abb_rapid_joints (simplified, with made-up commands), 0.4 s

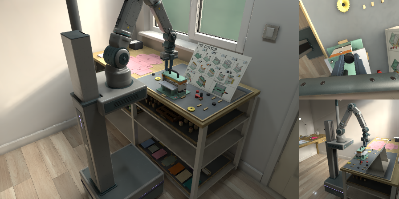R joints -9 25 -11 127 10 29 -86, 454 0 156, 0 1 -100, 97 -22 0, 23. Torso joints 588. Base. Camera -490 -985 738, 53 67 -52, 78 -63 -2
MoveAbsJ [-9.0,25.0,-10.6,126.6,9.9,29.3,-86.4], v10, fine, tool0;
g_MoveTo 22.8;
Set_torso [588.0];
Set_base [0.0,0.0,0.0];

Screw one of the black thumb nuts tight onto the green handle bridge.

MoveAbsJ [-20.6,26.5,-24.0,126.7,20.8,30.7,-40.9], v150, fine, tool0;
g_MoveTo 0.0;
